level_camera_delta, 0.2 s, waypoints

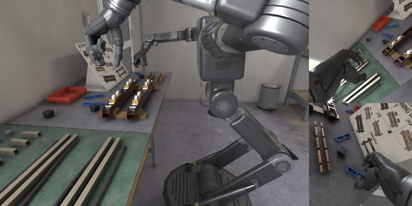R -112 292 1386, 1 100 0, -82 1 -58, 21, tips 16 22 107, 17 72 107, 6 44 74, -10 40 66, -22 39 60. L -131 91 523, 0 100 0, 95 0 -33, 33, tips 15 -23 124, 24 -71 125, 6 -71 125, -10 -40 66, -22 -39 60. Base. Camera 1196, -1 38 92, 100 3 0

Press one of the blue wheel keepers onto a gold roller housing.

R501499499500501501499t500500499i500499499m500500499r500500500l501500501 L501500499500498500501t500501500i500500500m500499500r500500500l500500500 B518493500
